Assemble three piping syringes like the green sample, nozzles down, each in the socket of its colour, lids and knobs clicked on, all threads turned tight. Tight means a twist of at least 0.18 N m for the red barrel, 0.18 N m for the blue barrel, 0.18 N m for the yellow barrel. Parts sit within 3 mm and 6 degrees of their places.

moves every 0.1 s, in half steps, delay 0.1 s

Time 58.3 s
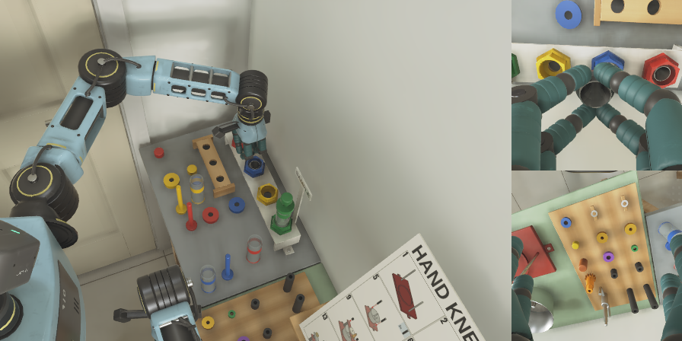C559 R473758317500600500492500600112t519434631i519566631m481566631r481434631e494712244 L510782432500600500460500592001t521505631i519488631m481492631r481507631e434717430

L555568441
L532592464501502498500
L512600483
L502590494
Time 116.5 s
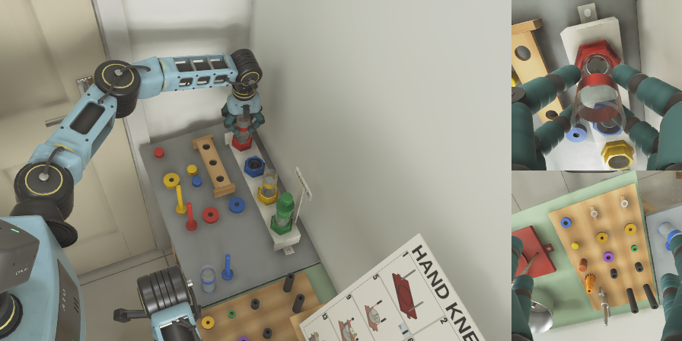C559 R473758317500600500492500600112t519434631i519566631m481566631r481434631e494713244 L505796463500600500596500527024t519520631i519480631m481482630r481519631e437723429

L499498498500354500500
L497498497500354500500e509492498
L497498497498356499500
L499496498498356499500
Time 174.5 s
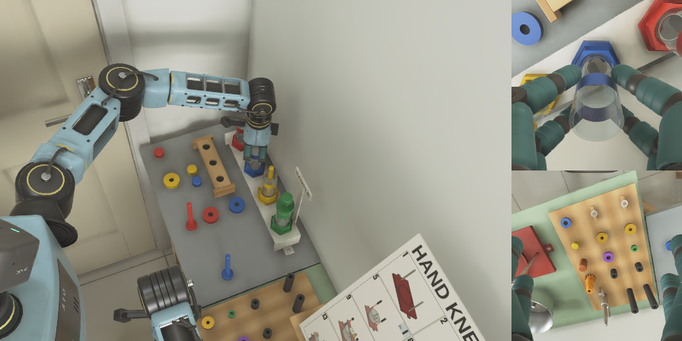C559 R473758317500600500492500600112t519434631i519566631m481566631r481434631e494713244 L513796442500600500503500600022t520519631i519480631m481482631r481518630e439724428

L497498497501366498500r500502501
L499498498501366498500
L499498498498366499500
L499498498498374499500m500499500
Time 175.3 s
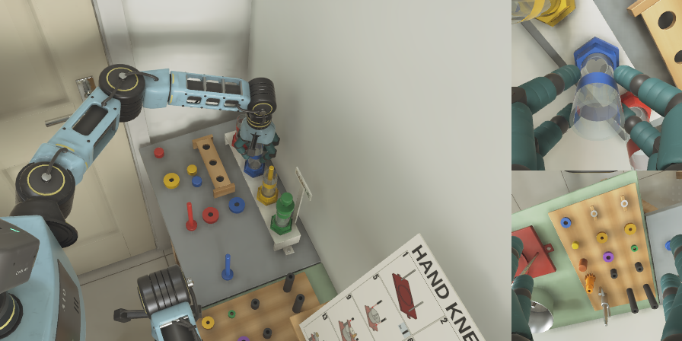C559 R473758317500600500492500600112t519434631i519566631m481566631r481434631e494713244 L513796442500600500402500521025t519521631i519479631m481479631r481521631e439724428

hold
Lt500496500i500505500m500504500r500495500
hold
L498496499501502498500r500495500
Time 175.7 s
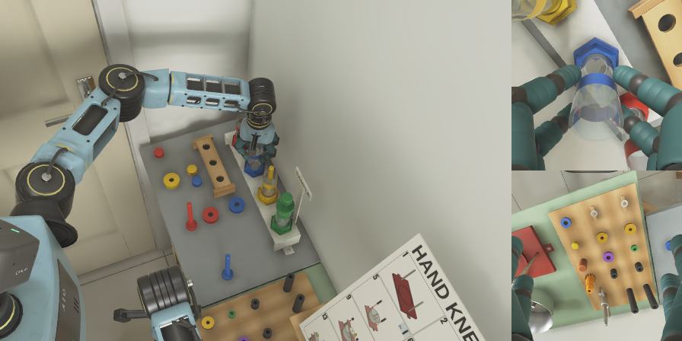C559 R473758317500600500492500600112t519434631i519566631m481566631r481434631e494713244 L513796442500600500402500520021t519519631i519481631m481481631r481519631e439724428

L498496499501510498500t500496500i500505500m500504500r500495500
L499498498500548500500i500499500m500504501r500500499
L499498498502590501500t500498501m500502501
L499500498502618501500t500497499i500509497m500506498r500491497
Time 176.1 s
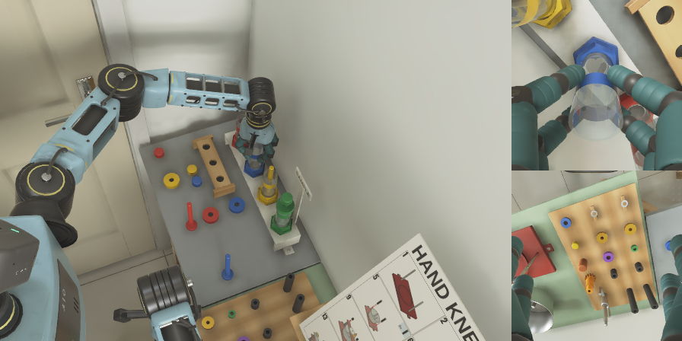C559 R473758317500600500492500600112t519434631i519566631m481566631r481434631e494713244 L513796442500600500407500536017t519515631i519483632m481484631r481517631e439724428

L497500497502630501500t500493497i500518493m500513494r500483494
L497500497502632501500t500489495i500521492m500519491r500479492
L498498499502634501500t500489495i500518492m500517492r500482492e502496499
L498498499500634500500
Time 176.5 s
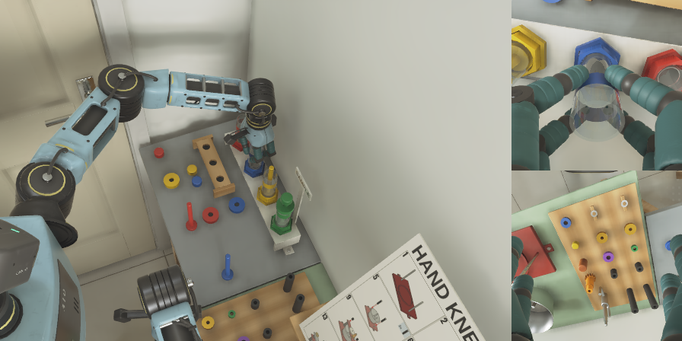C559 R473758317500600500492500600112t519434631i519566631m481566631r481434631e494713244 L513797442500600500458500591011t519513630i519486630m481487630r481513630e439725428

L499498498500632500500t499491496
L499498498502632501500
L497498497502634501500
L497498497502634501500
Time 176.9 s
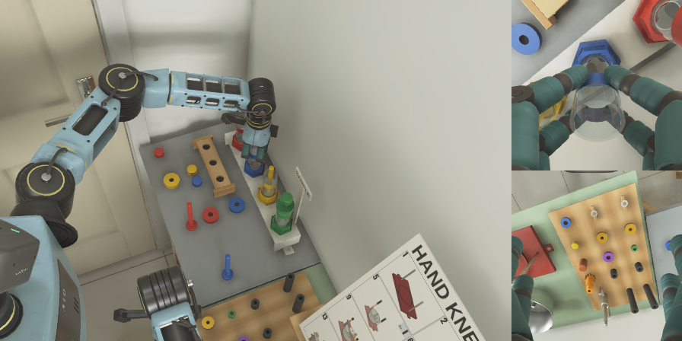C559 R473758317500600500492500600112t519434631i519566631m481566631r481434631e494713244 L513797442500600500537500593011t519513630i519486630m481487630r481513630e439724428

L499498498502634501500
L498498499502632501500
L498498499502632501500
L496498499502634501500
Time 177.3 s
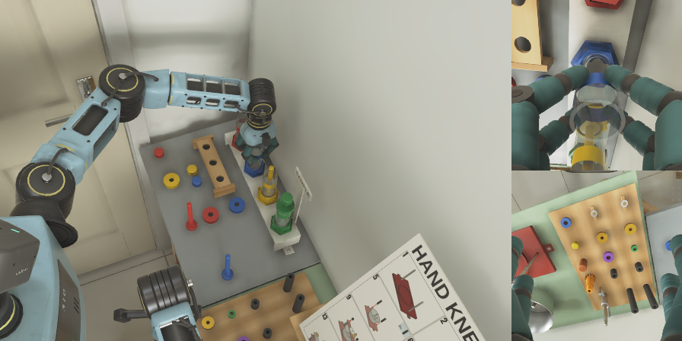C559 R473758317500600500492500600112t519434631i519566631m481566631r481434631e494713244 L513797442500600500593500538011t519513630i519486630m481487630r481513630e439725428

L496498499500626500500e502496499
L496498499500588500500
L498496499500546500500
hold
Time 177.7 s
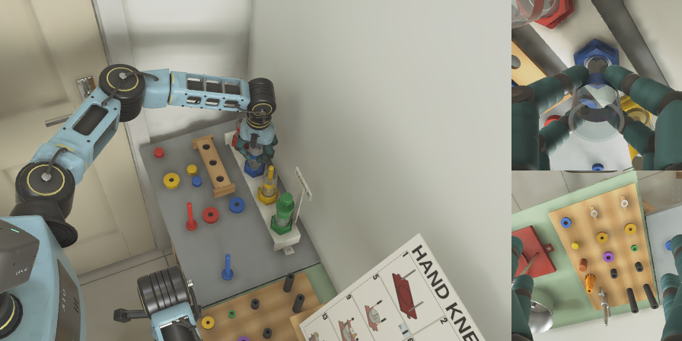C559 R473758317500600500492500600112t519434631i519566631m481566631r481434631e494712244 L513797442500600499596500473011t519513630i519486630m481487630r481513630e439724428

Lt499495498i500511496m500510496r500488496
hold
Lt499496499i500508497m500508497r500491497
L499498498502498499500t500498499i500503499m500503499r500497499
Lt500501500i500499500m500499500r500501500
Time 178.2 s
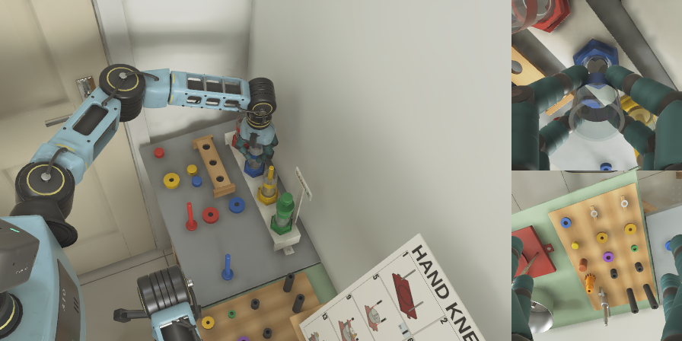C559 R473758317500600500492500600112t519434631i519566631m481566631r481434631e494712244 L513797442500600499595500469013t519514630i519486631m481486630r481514631e440724428

Lt500502500i500497500m500497500r500503500
L497498497500490500500t500503500i500497500m500497500r500503500
L499498498500452500500
L499498498500410500500m500498500r500502500
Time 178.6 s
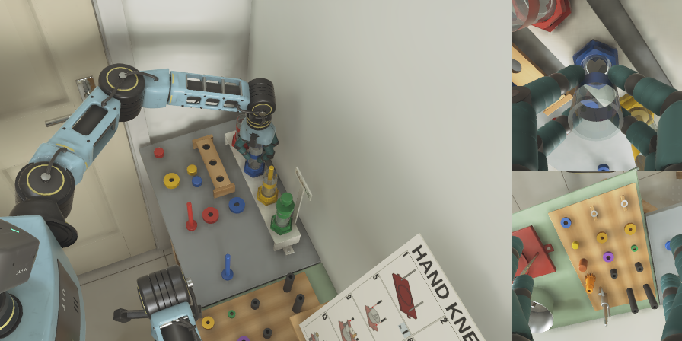C559 R473758317500600500492500600112t519434631i519566631m481566631r481434631e494712244 L513797442500600500596500474018t519517630i519483631m481483630r481517631e439724428

L499498498500382500500i500498500
L497498497500372500500i500499500
L497498497500368500500
L496498499500366500500t500501500i500499500m500499500r500501500
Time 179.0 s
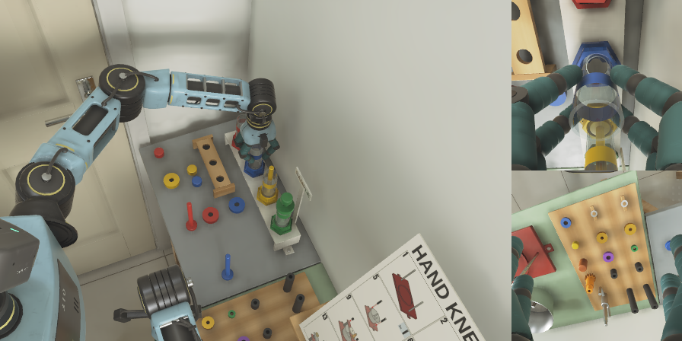C559 R473758317500600500492500600112t519434631i519566631m481566631r481434631e494712244 L513797442500600500591500541021t519518630i519481631m481482630r481518631e440724428

L498498499501366498500t500502500r500502500
L498498499501368498500m500499500e504496499
L499496498499368498500
L499496498498368499500i500499500m500499500
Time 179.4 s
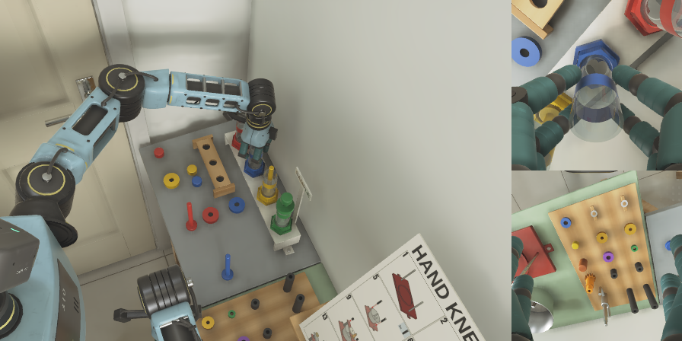C559 R473758317500600500492500600112t519434631i519566631m481566631r481434631e494712244 L513797442500600501533499594023t519520630i519480631m481481630r481520631e439724428

L499498498498366499500t500501501
L499498498498366499500
L499498498500366500500r500501500
L497498497500368500500m500499500
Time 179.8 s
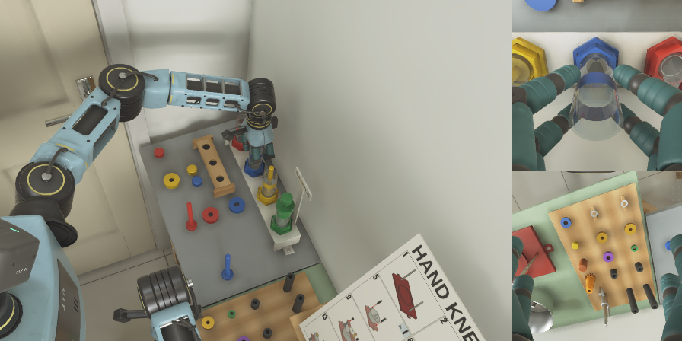C559 R473758317500600500492500600112t519434631i519566631m481566631r481434631e494712244 L513797442500600500454500589025t519521631i519479631m481480631r481520631e439724428

L497498497500368500500
L497498497500374500500
L499498498500412500500
L498498499501454498500
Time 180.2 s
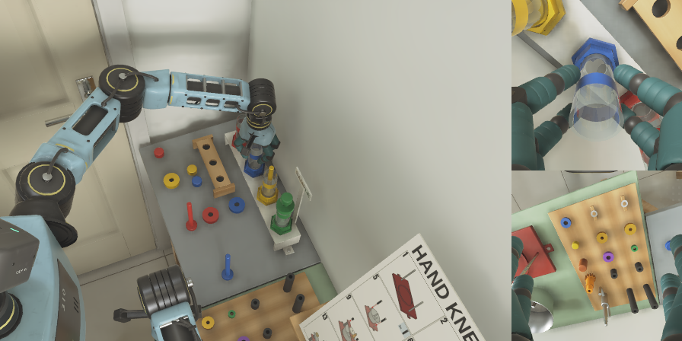C559 R473758317500600500492500600112t519434631i519566631m481566631r481434631e494712244 L513797442500600500405500531025t519521631i519479631m481479631r481521631e439725428

hold
hold
hold
L497498495498502499500t499495500i500505500m500504500r500496500
hold
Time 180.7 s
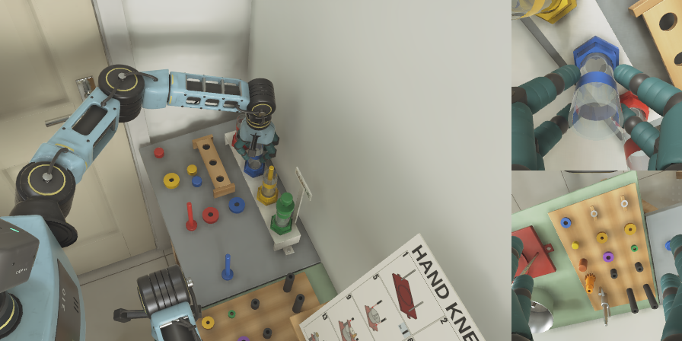C559 R473758317500600500492500600112t519434631i519566631m481566631r481434631e494712244 L513797442500600501402500519025t519521631i519479631m481479631r481521631e439725428

L499496498500502500500t500494500i500505500r500496501
L499496498500510500500t500494500i500505500m500504501r500496501
L499498498500550500500t500499500i500501500m500501501r500495500
L497498497500594500500t500497499i500505499m500503499r500496499e504494499
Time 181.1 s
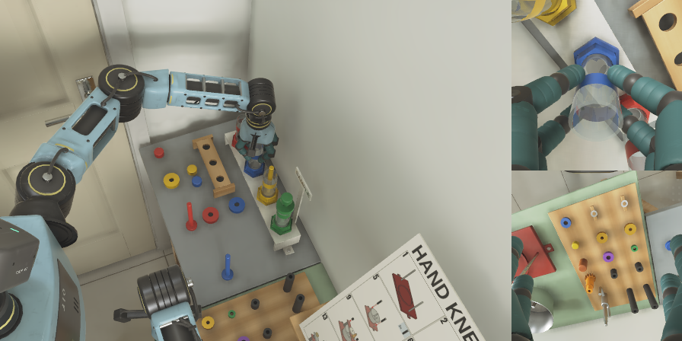C559 R473758317500600500492500600112t519434631i519566631m481566631r481434631e494712244 L513797442500600500402500522016t519515632i519483632m481482631r481517632e439725428

L496500499502626501500t500493496i500512495m500511495r500489495
L498498499502638501500t500488494i500519491m500517492r500483492
L499498498502642501500t500488495i500520491m500518492r500481491
L499496498500642500500r500483492
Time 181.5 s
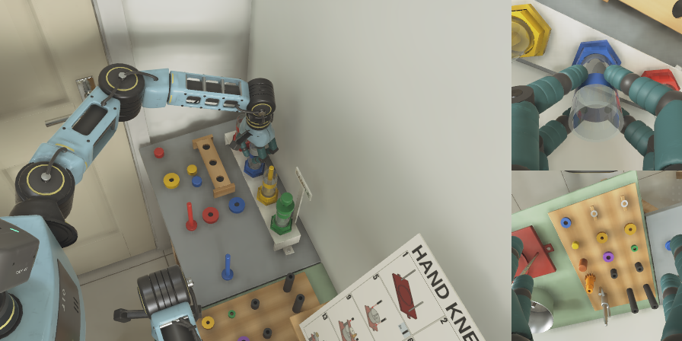C559 R473758317500600500492500600112t519434631i519566631m481566631r481434631e494712244 L513797442500600500436500577011t519513630i519486631m481485630r481514631e439724428

L499496498500642500500i500518492
L499498498500642500500
L497498497502642501500
L497498497502642501500
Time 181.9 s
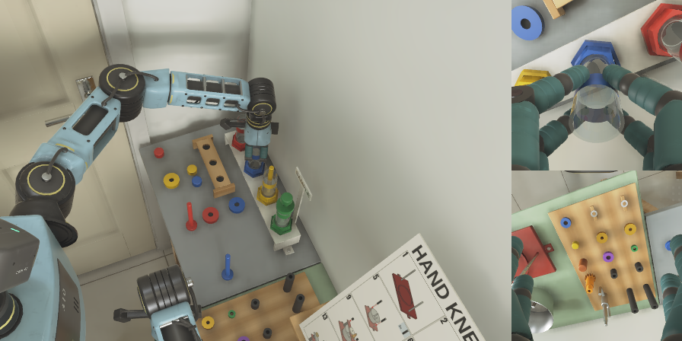C559 R473758317500600500492500600112t519434631i519566631m481566631r481434631e494712244 L513797442500600499516501599009t519512630i519487630m481486630r481514630e440724428

L497498497502642499500
L499498498501642498500
L498498499500642500500
L498498499502636501500e507496498
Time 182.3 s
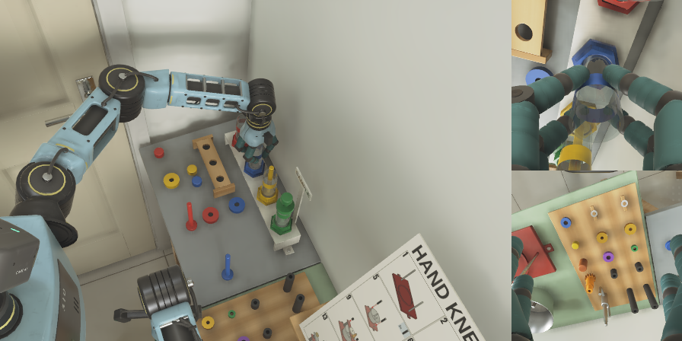C559 R473758317500600500492500600112t519434631i519566631m481566631r481434631e494712244 L513797442500600500586500552009t519512630i519487630m481486630r481514630e439725428

L499498498502606501500
L499498498501574498500
L497498497500550500500
L496498499500538500500t499492497i501515494m501513495r501486494
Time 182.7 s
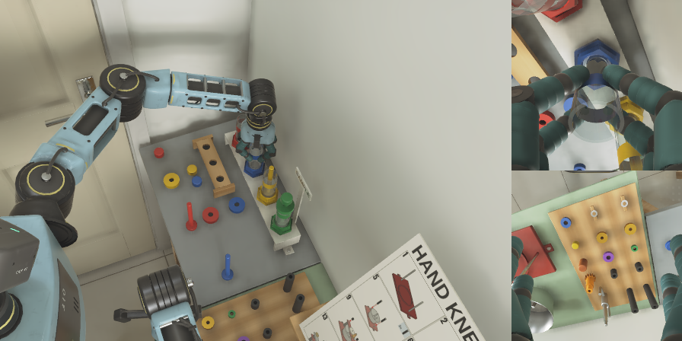C559 R473758317500600500492500600112t519434631i519566631m481566631r481434631e494712244 L513797442500600500599500486009t519512630i519487630m481486630r481514630e440724428

Lt499494498i501512495m501510496r501489496
L499498498501510498500i501512495
Lm501511496
Li501512495m501511496r501488495
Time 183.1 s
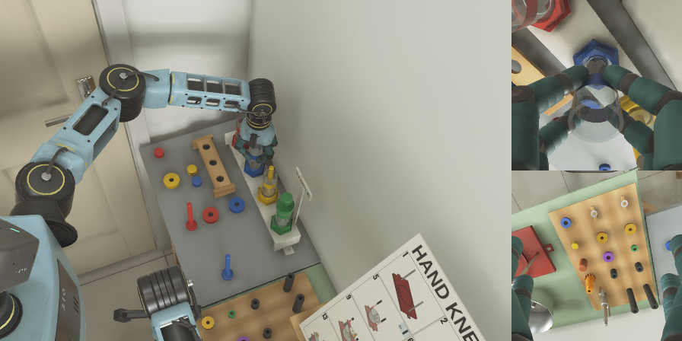C559 R473758317500600500492500600112t519434631i519566631m481566631r481434631e494712244 L513797442500600500595500470010t519513630i519486630m481485630r481514630e440724428

hold
Lt499495498i501509496m501508497r501491496
Lt500498499i500503499m500503499r500497499
Lt500501500i500499500m500499500r500501500
L498496499500498500500t500503500i500497500m500497500r500503500
L498496499500490500500t500505500i500496500m500496500r500504500
L497496497500454500500
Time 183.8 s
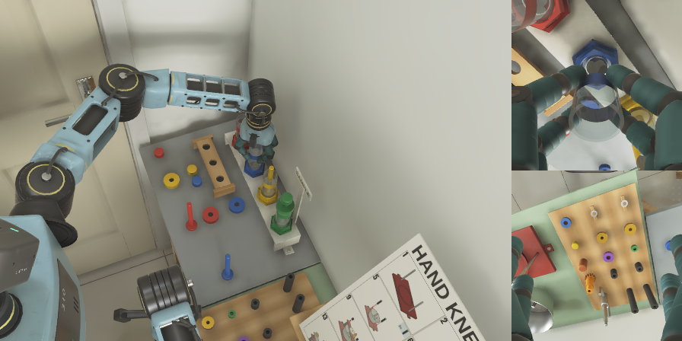C559 R473758317500600500492500600112t519434631i519566631m481566631r481434631e494712244 L513797442500600500596500470016t519515631i519484631m481483630r481517631e439724428

L497498497500416500500m500497500r500503500
L497498497500388500500m500501500
L499498498500376500500t500501500i500499500m500501500r500501500
L499498498500372500500t500501500i500499500m500500501
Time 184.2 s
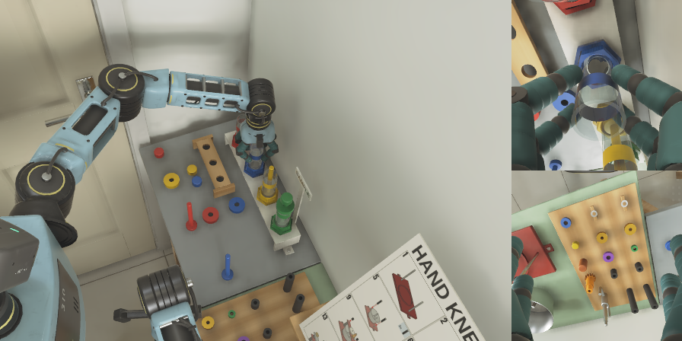C559 R473758317500600500492500600112t519434631i519566631m481566631r481434631e494712244 L513797442500600500598500520022t519519631i519481631m481481630r481520631e439724428

L499498498500372500500t499502500i500499500
L499498498500372500500i500499500m500498500r500501500
L499498498500372500500i500499500m500499500
L496498499498372499500m500499500e506496500
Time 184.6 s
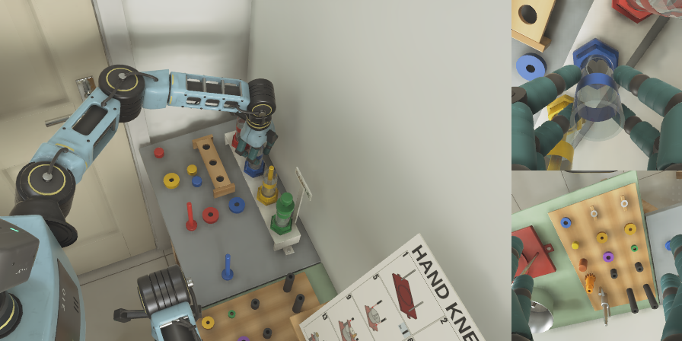C559 R473758317500600500492500600112t519434631i519566631m481566631r481434631e494712244 L513797442500600500556500583025t518521631i519480631m481480631r481520631e439725428

L496498499498380499500
L498496499500416500500
L499498498500456500500
hold
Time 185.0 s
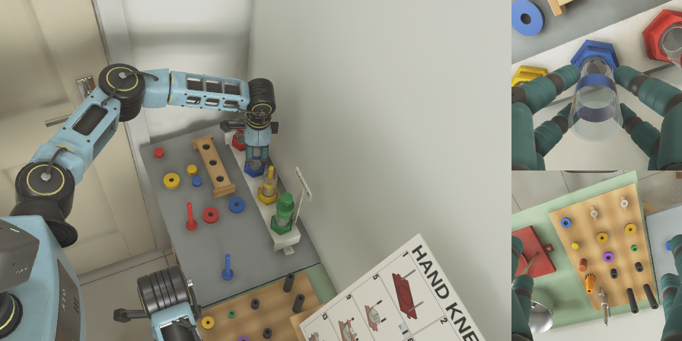C559 R473758317500600500492500600112t519434631i519566631m481566631r481434631e494713244 L513797442500600500496500600025t518521631i519479631m481480631r481521631e439724428

hold
hold
L497496497500502500500t500496500i500505500m500504500r500496500
hold
L499496498500502500500t500496500m500504500r500496500
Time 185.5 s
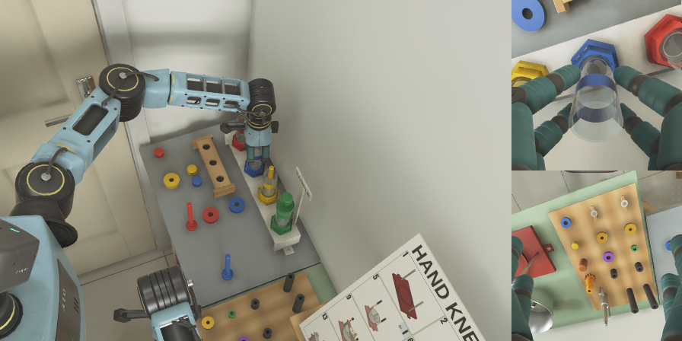C559 R473758317500600500492500600112t519434631i519566631m481566631r481434631e494713244 L513797442500600500492500600024t518520631i519480631m481480631r481520631e439724428

L499498498500506500500t500496500i500505500m500505500r500496500
L499498498500526500500t500496500i500505500m500499500r500500501
L498498499500548500500t500501500i500501500m500501500r500499500
L498498499500564500500t500497498i500507497m500508497r500492497
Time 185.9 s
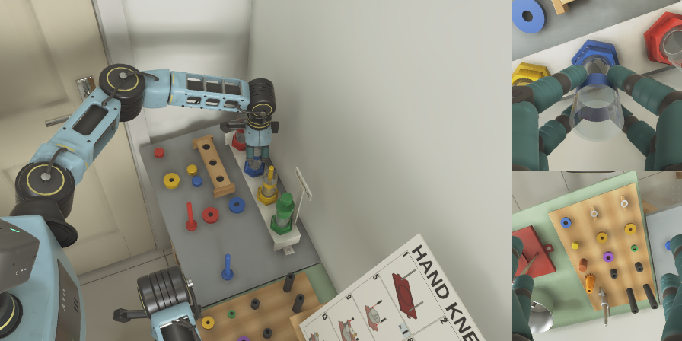C559 R473758317500600500492500600112t519434631i519566631m481566631r481434631e494713244 L513797442500600500498500600015t518516631i519485631m481483631r481518631e440724428

L499500498500570500500t500492497i500513494m500515494r500485494
L499500498501570498500t500488495i500519491m500520491r500480491
L497498497502570499500m500518493
L497496497502570499500m500517493
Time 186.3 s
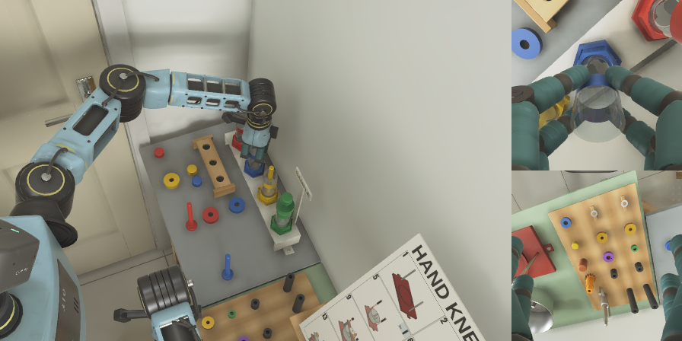C559 R473758317500600500492500600112t519434631i519566631m481566631r481434631e494713244 L513797442500600499537501593011t519514630i519487630m481486630r481515630e440724428

L499496498500572500500t500491497
L499498498500572500500
L499498498500572500500t499492497r500481492
L496496499502572501500
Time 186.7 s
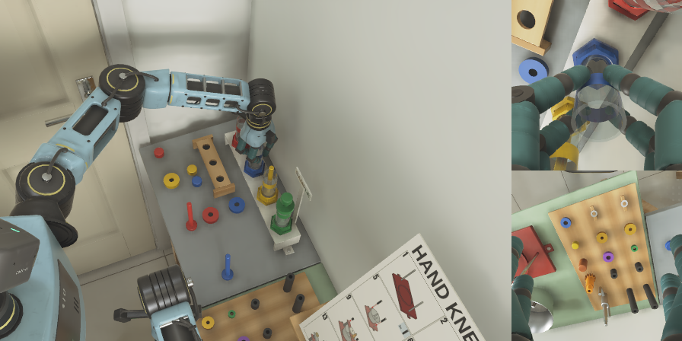C559 R473758317500600500492500600112t519434631i519566631m481566631r481434631e494713244 L513797442500600499572500569009t520512629i519487630m481488630r481515630e439725428

L498496499502568501500m500512494
L499498498500496500500m500513494r500483493
hold
hold
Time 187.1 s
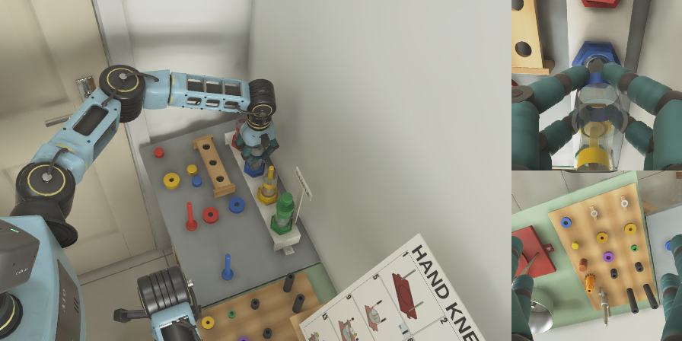C559 R473758317500600500492500600112t519434631i519566631m481566631r481434631e494713244 L513797442500600500590500544008t521511629i519487630m481490629r481514630e440725428

hold
hold
L499500498t499493497i500514494m500511494r500486494
L498502499t499497499i500506498m500505498r500494498
L496504499t500501500i500499500m500499500r500501500
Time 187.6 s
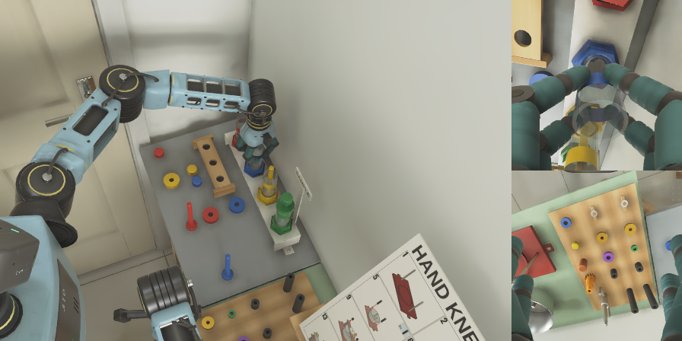C559 R473758317500600500492500600112t519434631i519566631m481566631r481434631e494713244 L513797442500600500584500554008t521512629i519487630m481489629r481514630e440725428

Lt500503500i500497500m500497500r500503500
L498504499t500505500i500496500m500496500r500505500
Lt499509501i500492500m500490501r500508500
Lt498511502i500491501m500488502r500509501
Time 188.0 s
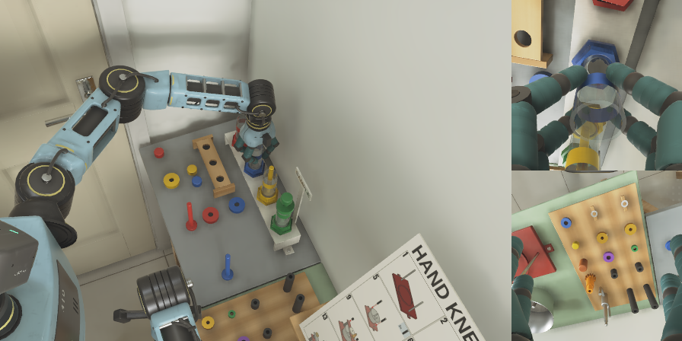C559 R473758317500600500492500600112t519434631i519566631m481566631r481434631e494713244 L513798442500600500584500554015t521516629i519484630m481486629r481517630e440725428

Lt498506501i500491501m500488502r500505501
L497486497i500496501m500494501r500502501
L497468497i500499500m500499500
L497440497i500501500m500502500
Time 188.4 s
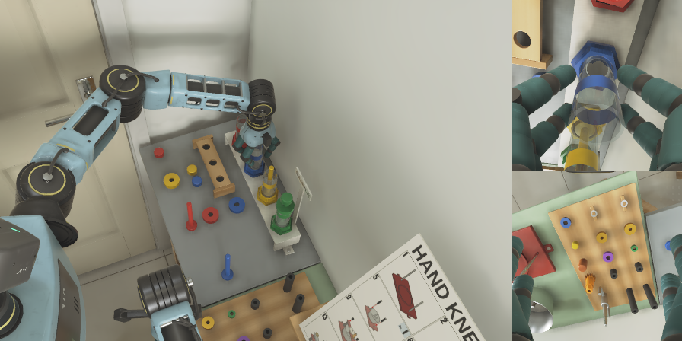C559 R473758317500600500492500600112t519434631i519566631m481566631r481434631e494713244 L513797442500600500584500554031t519523631i519476631m481475631r481524631e440725428

L497418495
L492398491500496500500
L484390483500492500500
L468396467500484500500
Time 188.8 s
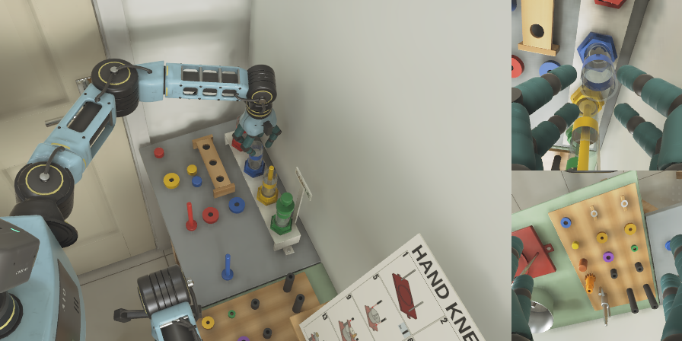C559 R473758317500600500492500600112t519434631i519566631m481566631r481434631e494713244 L513783441501600500584500555031t519523631i519477631m481477631r481524631e437722429

L451416448499472502500
L433450430499456502500
L422482418499440502500
L414506411498430501500
